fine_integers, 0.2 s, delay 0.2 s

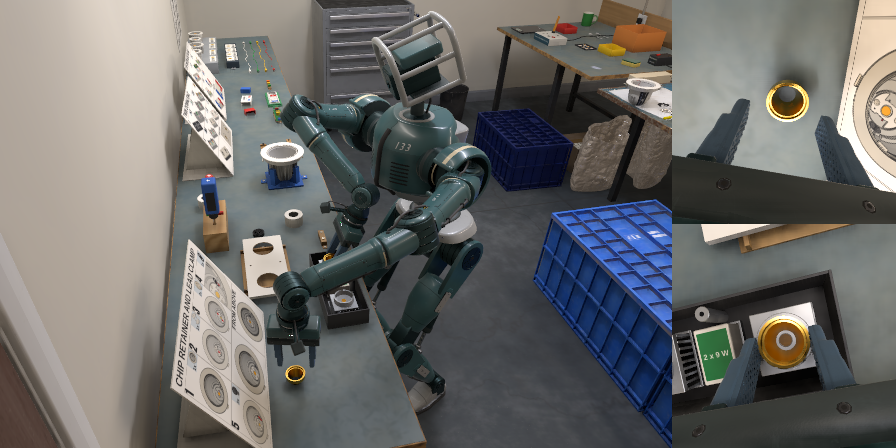R 356 72 72, 41 -14 -90, -34 -94 0, 44. L 622 344 71, 0 0 -100, 82 -57 0, 60. Base. Camera 949 1037 971, -44 -70 -57, -85 53 0
35560,7173,7219,29482,-5153,6703,4396,62171,34419,7149,-27842,-14545,30,6047,0,0,0

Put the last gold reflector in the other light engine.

35559,7170,7216,29486,-5156,6692,5896,62181,34415,7160,-27845,-14545,26,6047,2,0,0
